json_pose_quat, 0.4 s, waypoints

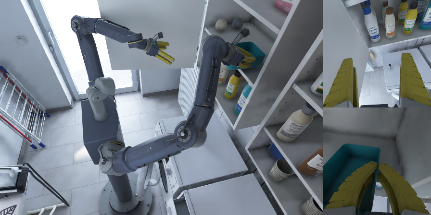R 724 -138 838, 90 4 -43, 2 -100 -4, 2. L 484 238 678, 87 0 -50, -8 -99 -14, 110. Camera 114 -728 1343, 21 63 -74, 95 -30 2
{"right": {"position": [0.724, -0.138, 0.838], "rotation": [0.023, -0.847, 0.003, -0.531], "gripper": 0.002}, "left": {"position": [0.484, 0.238, 0.678], "rotation": [0.040, -0.862, 0.068, -0.500], "gripper": 0.110}}

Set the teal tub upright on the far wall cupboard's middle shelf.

{"right": {"position": [0.794, -0.142, 0.833], "rotation": [0.021, -0.845, 0.002, -0.534], "gripper": 0.000}, "left": {"position": [0.484, 0.239, 0.678], "rotation": [0.039, -0.862, 0.068, -0.500]}}
